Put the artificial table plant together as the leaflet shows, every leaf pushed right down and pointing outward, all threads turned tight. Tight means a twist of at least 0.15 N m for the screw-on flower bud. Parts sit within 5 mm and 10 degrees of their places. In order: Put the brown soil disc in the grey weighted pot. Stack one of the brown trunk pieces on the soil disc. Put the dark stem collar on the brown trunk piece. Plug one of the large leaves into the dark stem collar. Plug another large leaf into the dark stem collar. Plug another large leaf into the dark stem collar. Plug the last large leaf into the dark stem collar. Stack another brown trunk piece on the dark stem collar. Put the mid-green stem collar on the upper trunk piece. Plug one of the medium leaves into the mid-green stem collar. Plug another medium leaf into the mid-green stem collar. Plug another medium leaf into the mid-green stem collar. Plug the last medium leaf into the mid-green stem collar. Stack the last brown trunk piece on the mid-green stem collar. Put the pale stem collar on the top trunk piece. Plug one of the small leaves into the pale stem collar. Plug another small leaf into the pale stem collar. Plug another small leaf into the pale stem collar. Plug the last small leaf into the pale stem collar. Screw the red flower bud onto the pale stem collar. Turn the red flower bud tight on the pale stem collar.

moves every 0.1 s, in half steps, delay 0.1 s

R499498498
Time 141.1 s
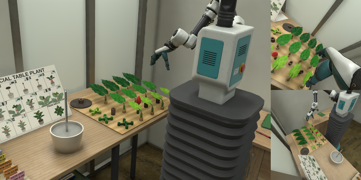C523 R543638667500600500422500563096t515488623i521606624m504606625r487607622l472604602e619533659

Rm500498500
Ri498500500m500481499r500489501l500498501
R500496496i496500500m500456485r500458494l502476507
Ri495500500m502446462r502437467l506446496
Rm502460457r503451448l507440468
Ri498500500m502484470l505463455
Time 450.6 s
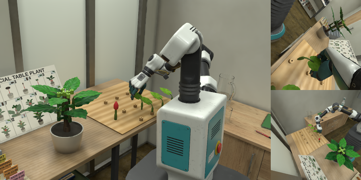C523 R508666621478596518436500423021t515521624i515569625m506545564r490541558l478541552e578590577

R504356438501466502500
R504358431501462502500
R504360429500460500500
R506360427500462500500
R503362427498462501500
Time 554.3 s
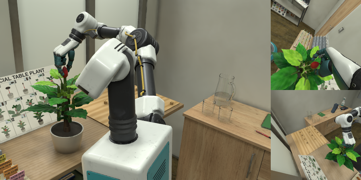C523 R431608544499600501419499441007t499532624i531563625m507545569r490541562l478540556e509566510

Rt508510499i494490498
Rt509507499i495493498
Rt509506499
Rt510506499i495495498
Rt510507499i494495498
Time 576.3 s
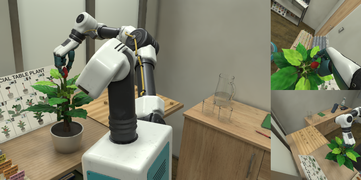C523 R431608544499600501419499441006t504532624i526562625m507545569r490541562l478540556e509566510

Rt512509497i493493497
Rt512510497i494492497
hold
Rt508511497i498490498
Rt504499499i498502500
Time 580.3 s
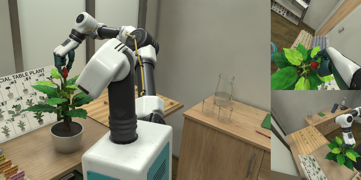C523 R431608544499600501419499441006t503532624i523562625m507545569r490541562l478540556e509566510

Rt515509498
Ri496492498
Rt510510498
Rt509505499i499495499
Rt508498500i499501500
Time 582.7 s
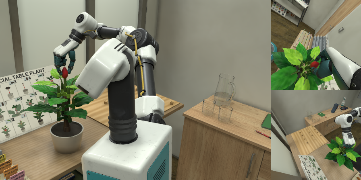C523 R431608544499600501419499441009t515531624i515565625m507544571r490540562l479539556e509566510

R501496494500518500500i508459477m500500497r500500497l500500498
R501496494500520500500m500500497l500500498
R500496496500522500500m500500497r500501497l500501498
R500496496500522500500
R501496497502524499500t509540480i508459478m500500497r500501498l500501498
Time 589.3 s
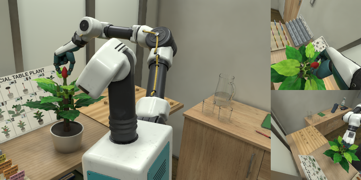C523 R430608544499600502401499513014t518527624i515568625m507545563r490543556l478542551e526563507

Rt498494500i500503500m499500507r500498506l500499504
R502496496t498499500m499500506r500499504l501499503
Rm500500505r500500503l501499505
Rr500500502
Rm500500502r500500502l500500504
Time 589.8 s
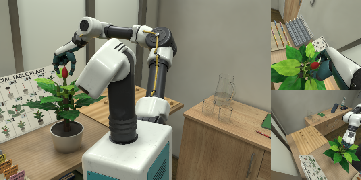C523 R431608544499600502401499513024t516520624i515574625m506543572r490540562l479539556e526563507

Rr500500502l500500502
Rm500500501r500500502
R501496497500498500500r500500502
R501496497500490500500
R502496499500478500500
R501496502499462498500
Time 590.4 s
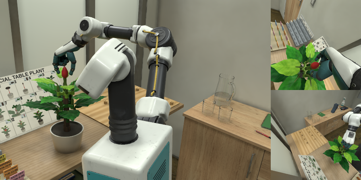C523 R431608544499600502401499510024t516520624i515574625m506543574r490540566l479539560e526563507

R501498502499452498500
R500498500499456498500
R500496500497466499500
R502494499497480499500
hold
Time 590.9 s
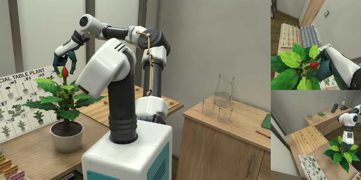C523 R430608545500600500402500478024t516520624i515574625m506543574r490540566l479539560e519565509

hold
hold
Rt499504500i500495500
hold
Rt500504500i500495500
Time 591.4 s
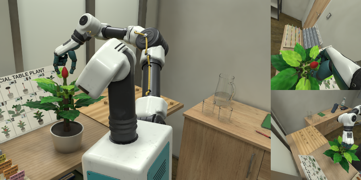C523 R431608545500600499403500475020t515522624i515571625m506543574r490540566l479539560e518565509

Rt500503500i500495500
Rt500503500i500495500
Rt500503500i500495500
Rt500504500i500500499
R502498496t500504500
R502500496t500507499i501490498
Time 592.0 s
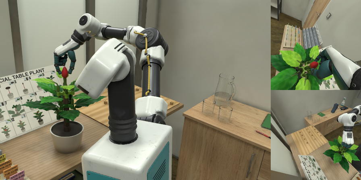C523 R430608545500600499403500475013t515527624i515566626m507543574r490540566l479539560e518565509

R500504496t502522492i504473491m500500497r500501498l500501498
R500506496t505536483i508460481r500500497l501500497
R502508496t506540480i509459477m500500497r500500497l501500497
Rt506541480m500500497r500500497l501501497
Rt505540480m500500497r500500497l501500498
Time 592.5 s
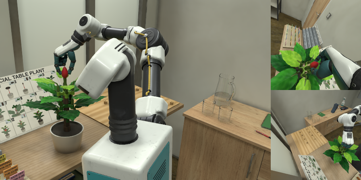C523 R430609545499600500403499475010t515529624i515564625m507544571r490540563l479539557e518565510

Ri509459477m500500497r500500497l500500498
Rm500500497r500500497l500500498
hold
Rm500500497r500501498l500501498
R500508496502502499500
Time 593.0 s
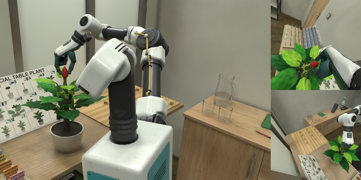C523 R431609545499600500403499475009t515530624i515565625m507544566r490540559l479540553e518565510

R500506496502506499500
R500506496501510497500m500501498r499501498l500501499
R500506496501512497500
R500506496501512497500
R501508497502510499500t507539480r500502499
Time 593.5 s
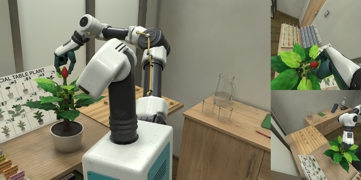C523 R431609544500600500402500482010t513530624i515564625m507545563r490542556l478541551e519565509

R501506497500510500500
R501506497499512498500
R499508498499512498500
R499508498501512497500
R501506497502510499500
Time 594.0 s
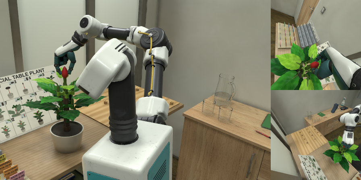C523 R430609544499600500400499490010t512530623i515564625m507545563r490543556l478542551e521565509

R501506497502508499500t510540480i508459478
R500508500500506500500
R500508500499506498500
Rt512540480
R499506498501504497500
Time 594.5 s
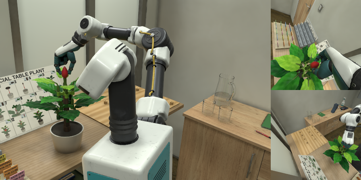C523 R431609544499600500400499496010t511530623i516564625m507545563r490543556l478542551e522565509

R501506497501506497500
R501508497500510500500
R501508497500510500500
Rt513540480
R499506498501506497500
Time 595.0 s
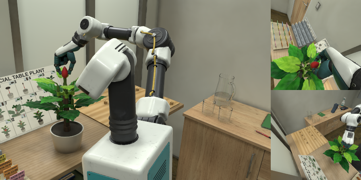C523 R431609544499600501400499502009t510530623i517564625m507545563r490543556l478542551e524564508

hold
R502508499501506497500t515540479i508460478
hold
R502508499499504498500
R499498498500500500500
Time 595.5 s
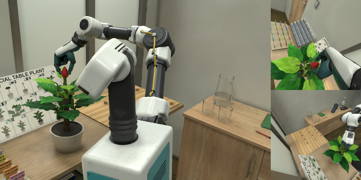C523 R431609544500600501400500505010t510530623i516564625m507545563r490543556l478542551e524564508

hold
Rt516541479i508461479
hold
R501498497
hold
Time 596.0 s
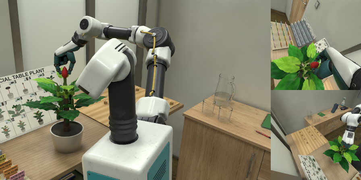C523 R430609544499600501400499504010t511529623i516564625m507545563r490543556l478542551e524564508

Rt516541478i508461479
Rt511527490i504474490
Rt502505499i500495499
Rt500498500i500502500
Rt500497500i500504500
Rt502492500i500508500m500500502r500499501l500499501
Rt504491500i500510500m500499506r500499502l500499504
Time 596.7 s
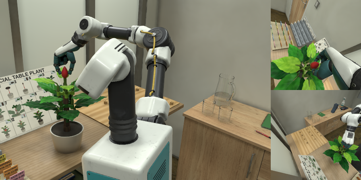C523 R430609544500600501400500504014t511526624i516566625m507545563r490543556l478542551e524564508

Rt503494500i499505500r500498506l500499503
Rt502499500i499501500m499500506r500499504l501499506
R501488497t501501501m499500506r500497504l501499504
R501472497r500498504l501499504
R501448497
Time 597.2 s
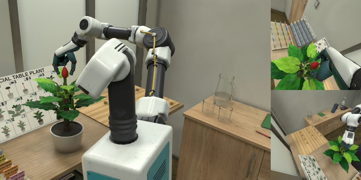C523 R430608544500600501400500505024t514519624i515574625m506544571r490541561l479539557e524564508

R503418493
R504396491m500500501r500501501
R504388488r500501501
R505392482r500501501
R505398482
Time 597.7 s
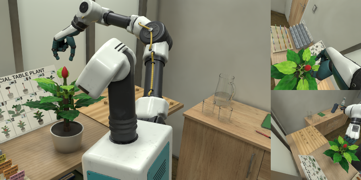C523 R431590544500600501400500505024t515520625i515574625m506543574r490540565l479539559e520557503

R507398481r500500501
R507398481
R507406481
R506424484
R504446488
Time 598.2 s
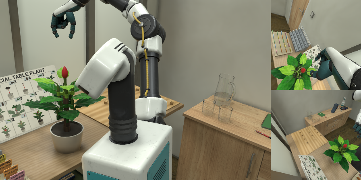C523 R432568540500600501400500505024t515520625i515574625m506543574r490540566l479539560e512550496

R502472492
hold
hold
hold
hold
